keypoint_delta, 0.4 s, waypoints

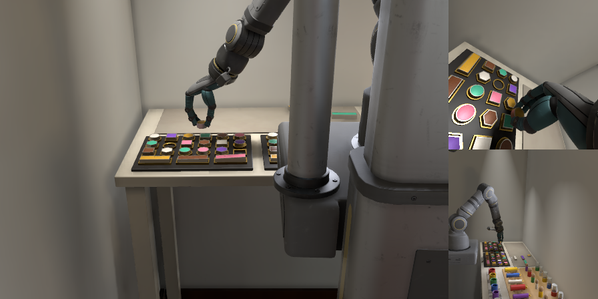R -60 376 972, 1 100 0, -88 1 48, 17, tips 13 24 104, 18 53 106, 3 54 106. Base. Camera 430, -1 42 91, 100 2 0

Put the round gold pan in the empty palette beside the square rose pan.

R429505461485501508512500495t501511497i499492498m501496499 B500500500
